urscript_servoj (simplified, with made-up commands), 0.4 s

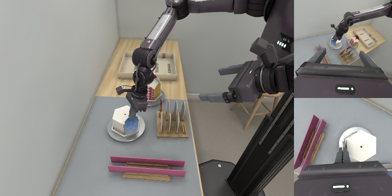R joints 76 49 -107 86 -46 -16 -64, 554 -262 148, 30 4 -95, 14 -99 0, 2. L joints 38 45 -36 144 -65 -22 -75, 363 -26 452, 35 -77 -54, -84 -51 19, 110. Torso joints 892. Base. Camera 686 308 757, -26 -72 -65, -94 33 1
right: servoj([1.3253, 0.8507, -1.8642, 1.5020, -0.8052, -0.2729, -1.1240])
right: rq_move(251)
left: servoj([0.6652, 0.7880, -0.6197, 2.5145, -1.1427, -0.3846, -1.3173])
left: rq_move(0)
set_torso([0.892])
set_base([0.000, 0.000, 0.0000])

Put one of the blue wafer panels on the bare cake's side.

right: servoj([1.3216, 0.8517, -1.8661, 1.4833, -0.7993, -0.2654, -1.1379])
right: rq_move(254)
left: servoj([0.6653, 0.7873, -0.6201, 2.5133, -1.1427, -0.3844, -1.3177])
set_base([0.000, 0.000, 0.0001])
